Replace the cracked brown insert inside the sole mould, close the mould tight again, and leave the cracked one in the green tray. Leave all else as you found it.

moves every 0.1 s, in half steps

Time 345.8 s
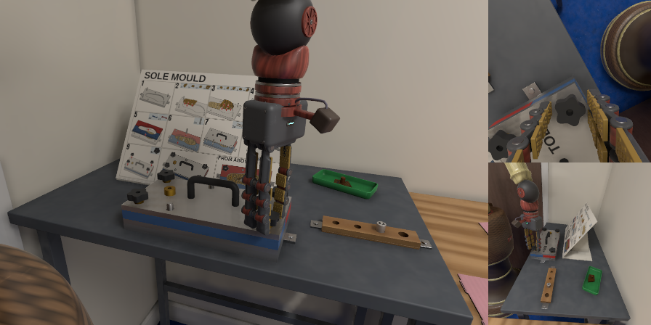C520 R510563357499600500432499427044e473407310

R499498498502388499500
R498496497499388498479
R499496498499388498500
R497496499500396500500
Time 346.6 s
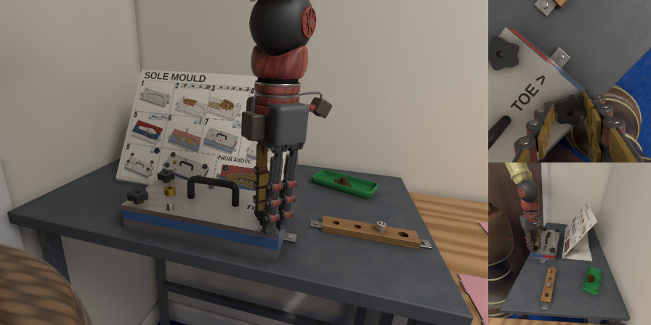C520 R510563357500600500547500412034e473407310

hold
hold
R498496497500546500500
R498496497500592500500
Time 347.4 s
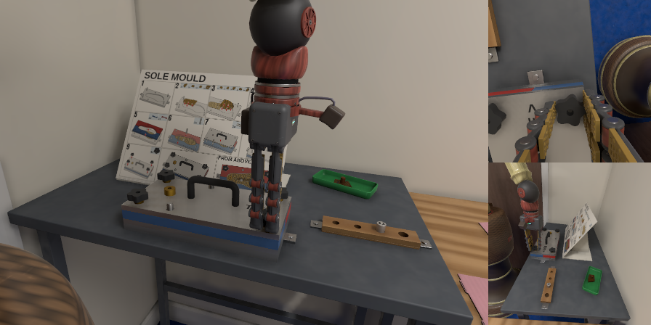C520 R510563357500600500455500411033e473407310

R498496497500612500500
R498496497500612500500
R498496497500614500500
R498496497500612500500
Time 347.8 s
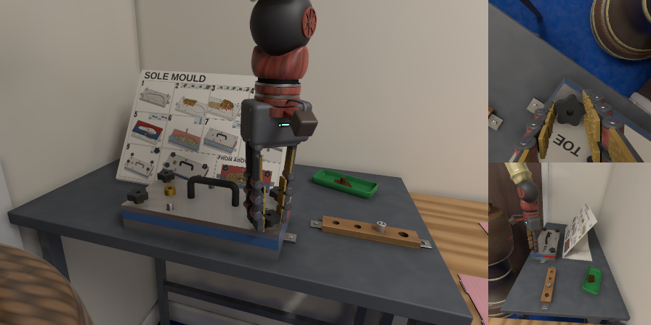C520 R510563357500600500404500474033e473407310

R499496498502612499500
R499496498502612499500
R499496498502612499500
R499496498500612500500
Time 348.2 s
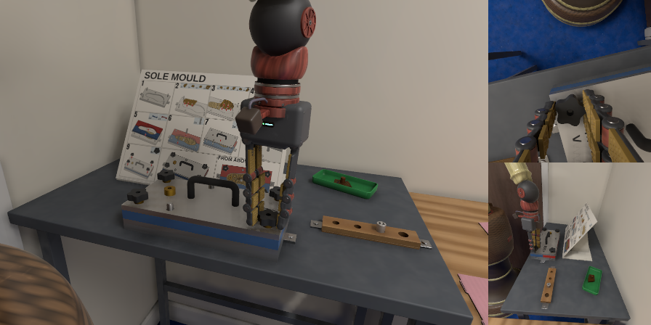C520 R510563357500600500411500545033e473407310

R499496498500610500500
R499496498502610499500
R499496498502612499500
R499496498503612501500
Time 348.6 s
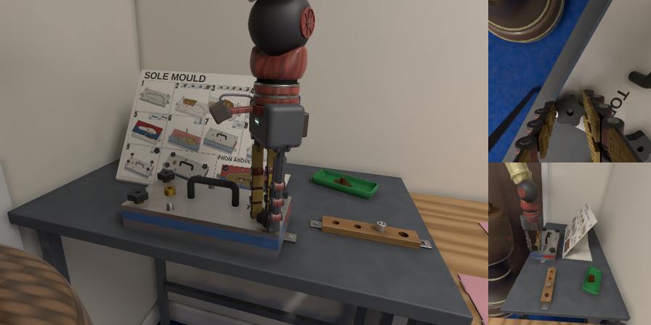C520 R510563357500600499483501599033e472407310

R499496498503612501500
R499496498503612501500
R499496498503612501500
R499496498502612499500
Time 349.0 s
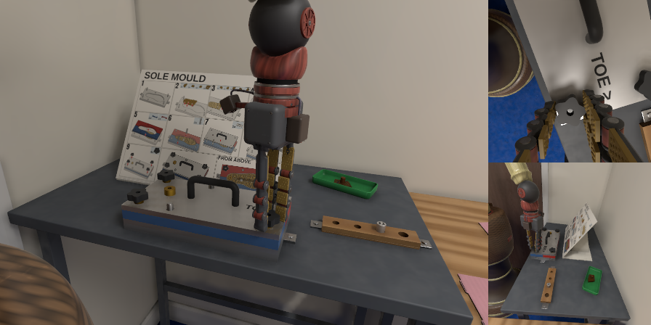C520 R510563357500600499562501579033e473407310

R499496498502612499500
R499496498502604499511
R501496497502568499500
R501496497502528499500
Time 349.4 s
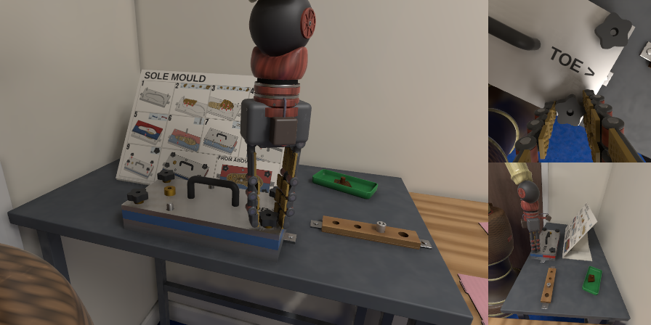C520 R510563357500600499597500523033e473407310

hold
hold
R499496498500500500500
R497498499
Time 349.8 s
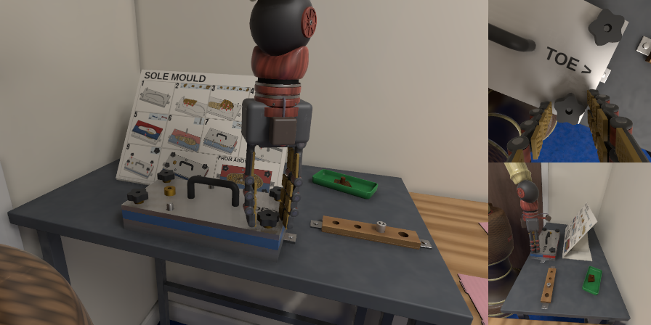C520 R510563357500600500598500517044e473407310

hold
hold
hold
R498496497500454500500
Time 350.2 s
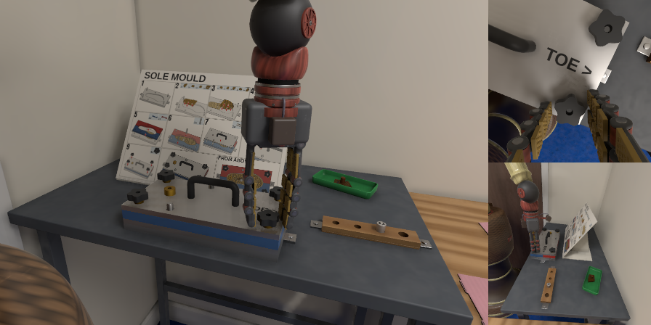C520 R510563357500600500598500521044e473407310

R499496498500406500500
R499496498500388500500
R499496498500388500500
R499498498500388500500
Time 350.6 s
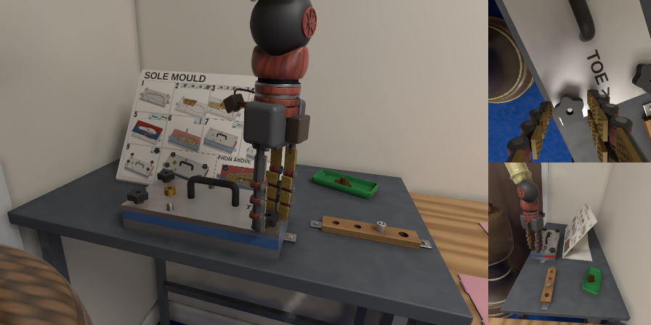C520 R510563357500600500551501586044e473407310

R499498498502388499500
R499496498502388499500
R499496498499388498500
R499496498499388498500
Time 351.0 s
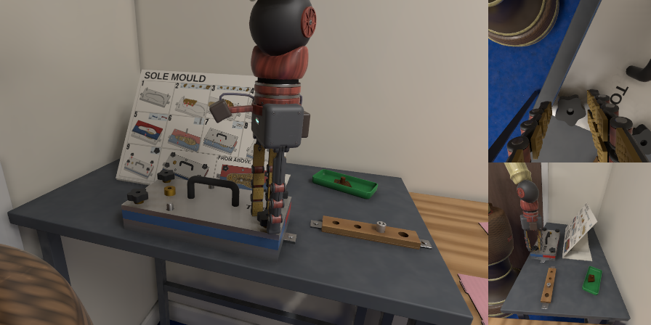C520 R510563357500600500480500598044e473407310

R497498499500390500500
R499498498500390500500
R499498498499388498500
R499496498499388498500
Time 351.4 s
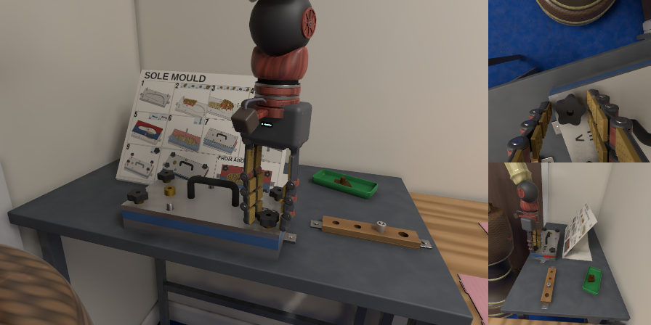C520 R510563357500600500409500542044e473407310

R499496498500388500500
R499496498500388500500
R499496498500388500500
R497496499500388500500
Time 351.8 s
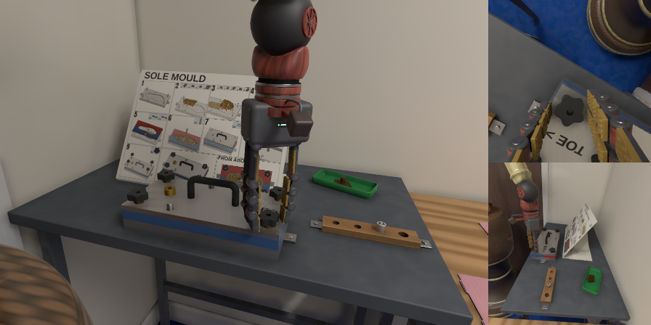C520 R510563357499600500408499461044e473407310

R499498498502388499500
R499498498501388497500
R498496497499388498500
R497496499500388500500
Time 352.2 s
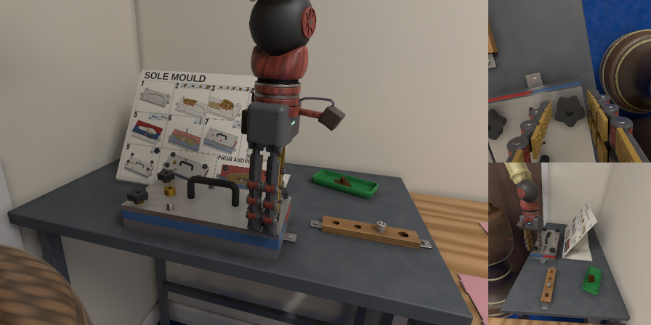C520 R510563357500600500458500409044e473407310

R497498499500388500479
R499498498500388500500
R499496498500396500500
R499496498502436499500
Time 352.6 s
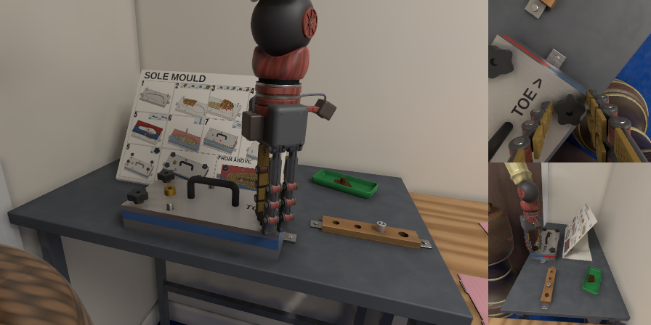C520 R510563357499600500543500410039e473407310

R499496498502476499500
hold
hold
hold
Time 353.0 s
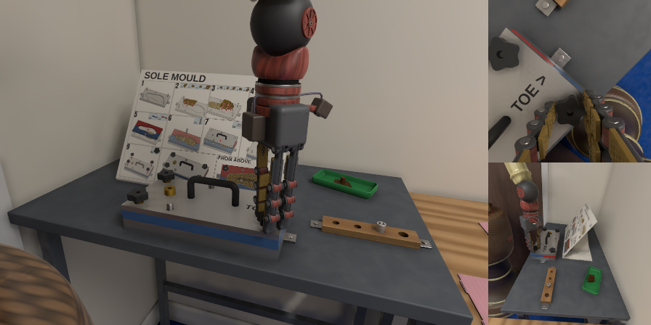C520 R510563357500600500547501412033e473407310

hold
R498496497500544500500
R498496497500588500500
R498496497500606500500
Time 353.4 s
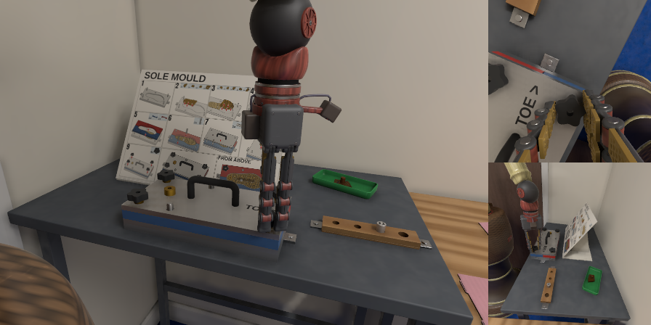C520 R510563357500600500518500402033e473407310

R498496497500608500500
R498496497501608502500
R498496497501606502500
R498496497501606502500
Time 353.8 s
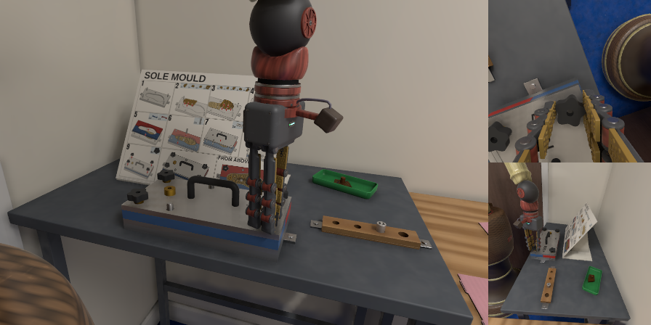C520 R510563357500600500443500418033e473407310

R496496498501608502500
R497496499501608502500
R497496499500606500500
R497496499501606502500
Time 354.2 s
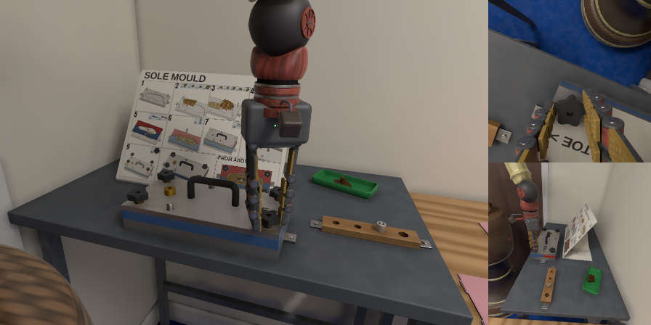C520 R510563357500600500400500493033e472407310

R499496498501606502500
R499496498501604502500
R499496498501604502500
R499496498501606502500
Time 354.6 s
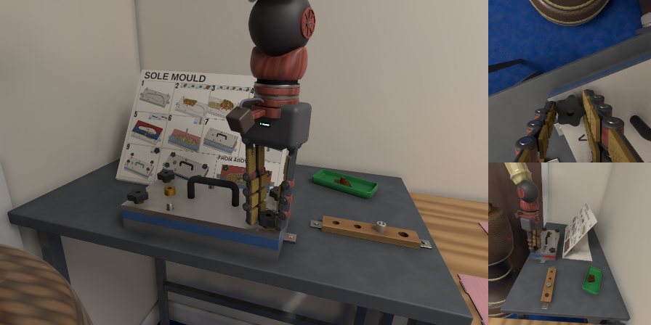C520 R510563357500600500425500566033e473407310

R500496500501606502500
R500496500502606499500
R500496500502606499500
R500496500503606501500
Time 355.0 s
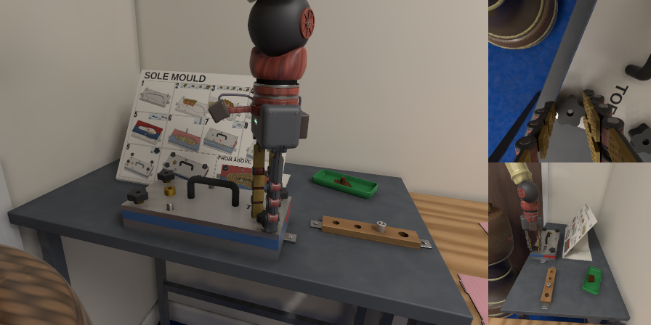C520 R510563357500600499494501600033e473407311

R502496499503606501500
R501496497502606499500
R501496497502602499500
R501496497502590499500
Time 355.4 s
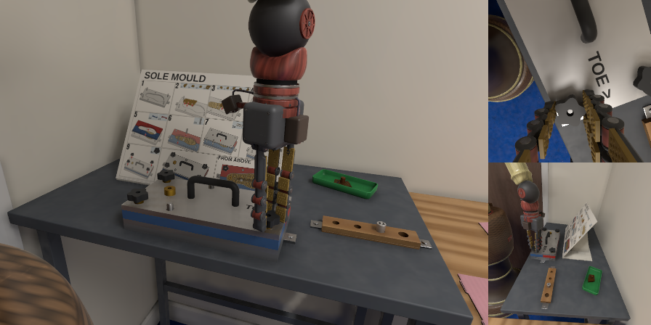C520 R510563357500600499565501576033e473407311

R501496497502578499500
R501496497502572499500
R501496497502568499500
R501496497500544500500
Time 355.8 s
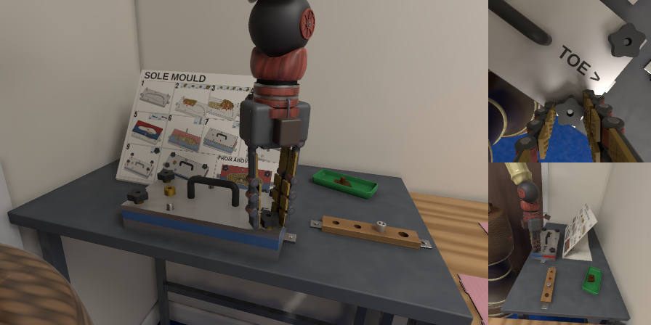C520 R510564357500600500593500536033e473407310

R499496496500518500500
hold
R501496494
R499496498500500500500
hold
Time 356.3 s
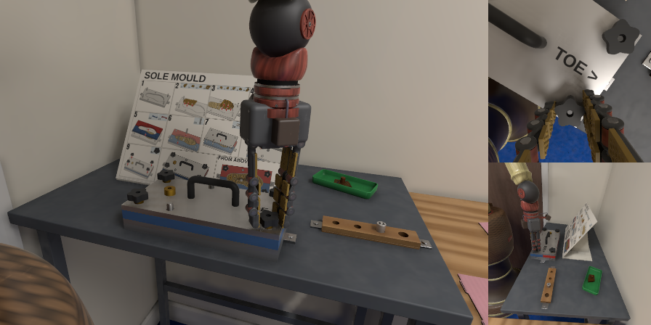C520 R510564357500600500594500533033e473407310

hold
hold
R499496496500498500511
R501496494499496498500
hold
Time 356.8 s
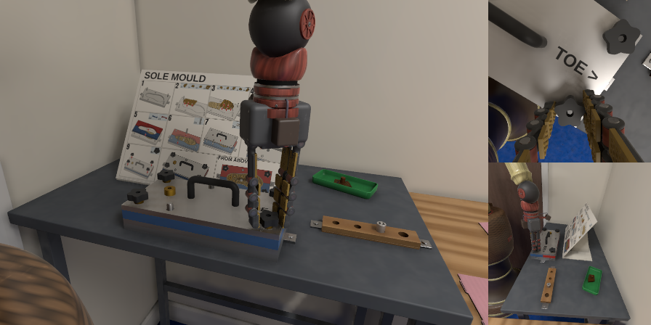C520 R510564357500600500594500534036e473407310

R501496494500496500500
hold
hold
hold
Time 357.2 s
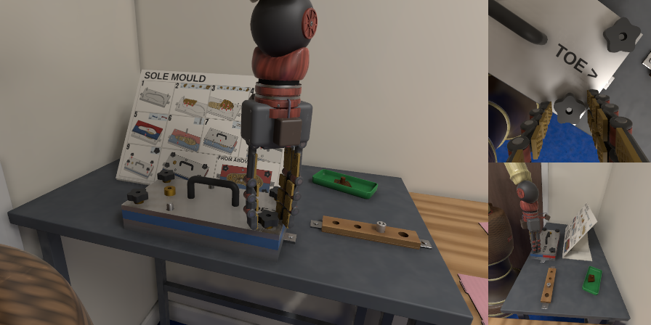C520 R510563357500600500594500535044e473407310

hold
hold
R498476497
R496452498500500500536
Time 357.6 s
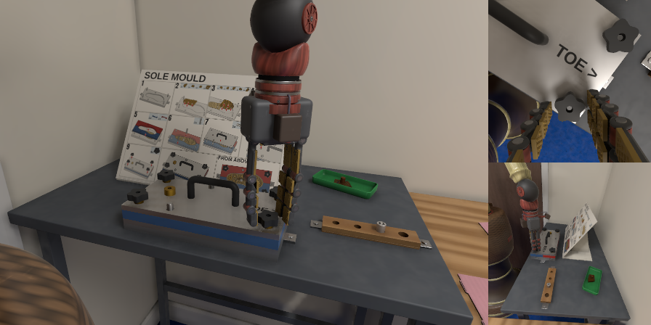C520 R510560357500600500594500535044e472406309

R494432499
R489422498
R478412500
R466408504
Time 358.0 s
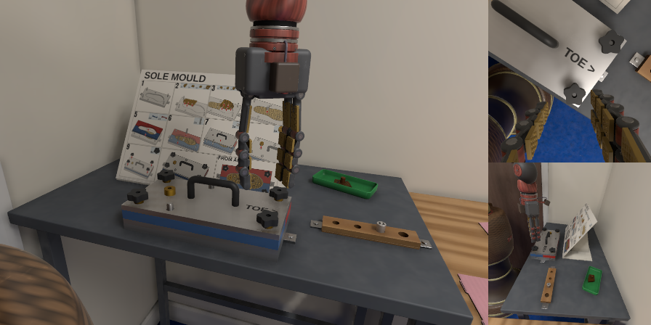C520 R508546357500600500594500535053e464398301

R459414504
R459428504
R465448502
R477466501
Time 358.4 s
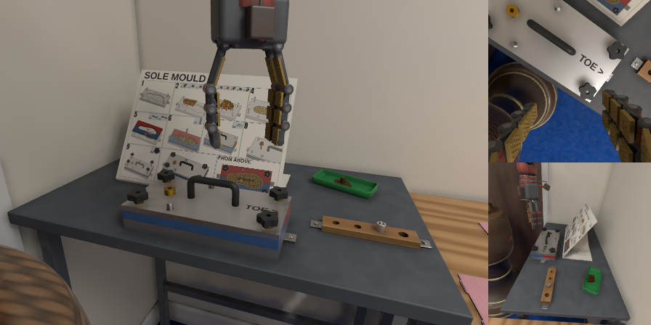C520 R499530358501600500594499535080e455392292

R490482500
R497492499
hold
hold
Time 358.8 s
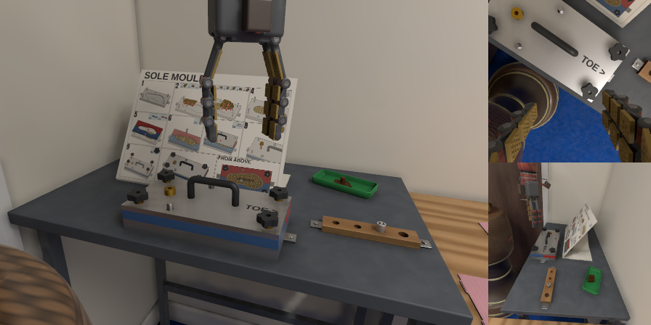C520 R499529358500600500594500535080e454391291

hold
hold
hold
hold
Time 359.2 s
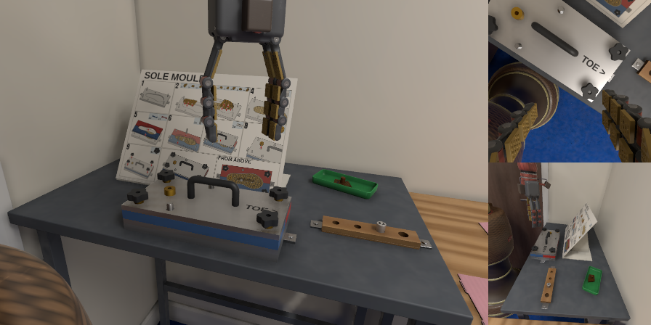C520 R499529358500600500594500535080e454391291

hold
hold
hold
hold
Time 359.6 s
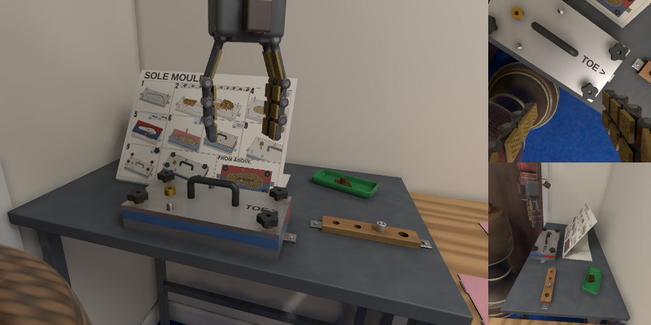C520 R499529358500600500594500535080e454391291

done
